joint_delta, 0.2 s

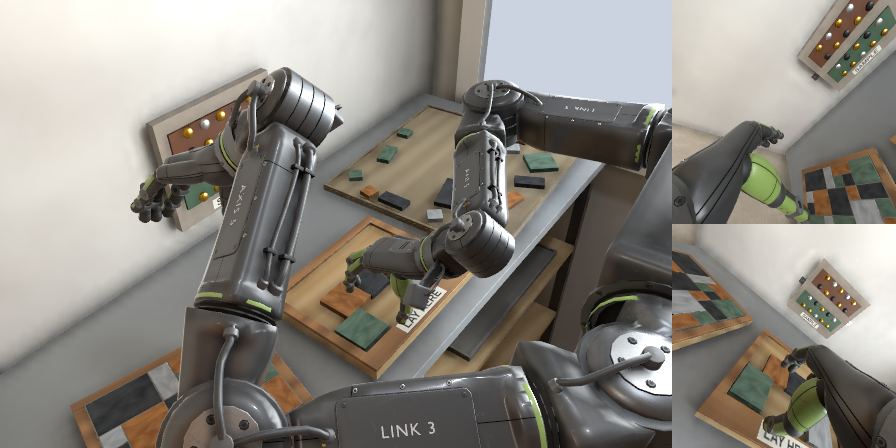R joints 85 3 -96 119 38 -109 112, 388 69 65, 20 0 -98, 98 -3 20, 76, tips 15 3 124, 24 93 125, 6 93 125, -10 40 66, -22 39 60. L joints 95 49 -64 112 55 -104 44, 513 260 274, 14 30 -94, -99 0 -15, 96, tips 15 12 123, 21 -106 124, 4 -106 125, -13 -107 122, -28 -104 102. Torso joints 368. Base. Camera 45 570 701, 50 -60 -63, -80 -60 -5

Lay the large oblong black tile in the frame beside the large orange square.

R521608488568510556472494t500502500i500497500m500496500r500501500l500501500 L499501500501499501501500 T501 B500500500
